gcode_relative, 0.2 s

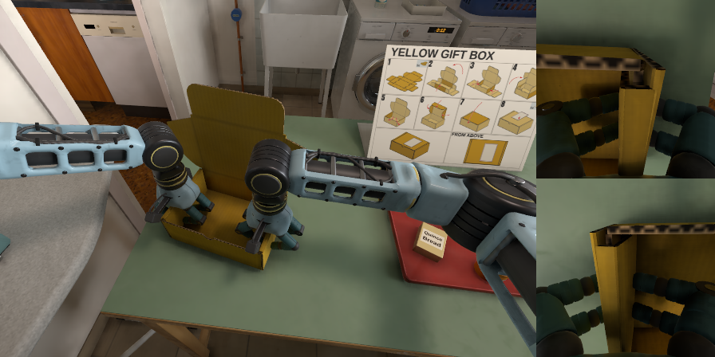R 398 11 9, 0 0 -100, 30 95 0, 12, tips 19 -16 107, 19 12 103, -19 12 103, -19 -15 105. L 458 206 -5, 0 0 -100, 27 96 0, 4, tips 19 11 106, 19 -9 106, -19 -10 106, -19 10 106. Base. Head 2 47. Camera 131 3 493, 68 3 -73, 4 -100 0

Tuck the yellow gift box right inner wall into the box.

T1 G91 G1 X0.4 Y-0.6 Z1.8 A1.9 B-0.6 C-0.2 S0.0
T2 G91 G1 X0.0 Y0.0 Z0.0 A0.0 B0.0 C0.0 S0.0
